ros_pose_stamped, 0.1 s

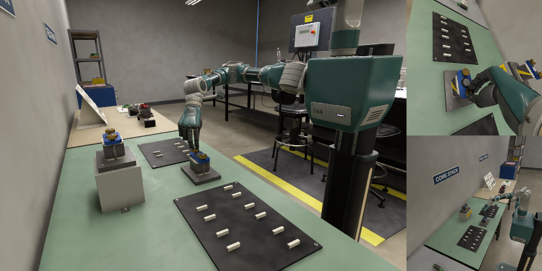R 448 -259 100, -2 -1 -100, 63 78 -2, 6, tips 15 36 124, 23 57 125, 6 57 125, -10 40 66, -21 39 60. Base. Camera 780 460 390, -43 -85 -31, -89 46 -3
pose: {position: {x: 0.4479, y: -0.2589, z: 0.1003}, orientation: {x: -0.333, y: -0.943, z: 0.006, w: 0.006}}
gripper: {position: 0.0063}
thumb: {thumb_x: 0.0150, thumb_y: 0.0361, thumb_z: 0.1244}
index: {index_x: 0.0234, index_y: 0.0573, index_z: 0.1249}
middle: {middle_x: 0.0059, middle_y: 0.0575, middle_z: 0.1253}
ring: {ring_x: -0.0100, ring_y: 0.0400, ring_z: 0.0661}
little: {little_x: -0.0215, little_y: 0.0391, little_z: 0.0597}
base: {forward: 0.0000, left: 0.0000, turn_left: 0.000}

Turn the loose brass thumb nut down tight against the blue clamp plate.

pose: {position: {x: 0.4492, y: -0.2590, z: 0.0998}, orientation: {x: -0.128, y: -0.992, z: 0.002, w: 0.007}}
gripper: {position: 0.0062}
thumb: {thumb_x: 0.0148, thumb_y: 0.0362, thumb_z: 0.1244}
index: {index_x: 0.0233, index_y: 0.0566, index_z: 0.1250}
middle: {middle_x: 0.0059, middle_y: 0.0576, middle_z: 0.1257}
ring: {ring_x: -0.0100, ring_y: 0.0400, ring_z: 0.0654}
little: {little_x: -0.0213, little_y: 0.0391, little_z: 0.0597}
base: {forward: 0.0000, left: 0.0001, turn_left: 0.000}
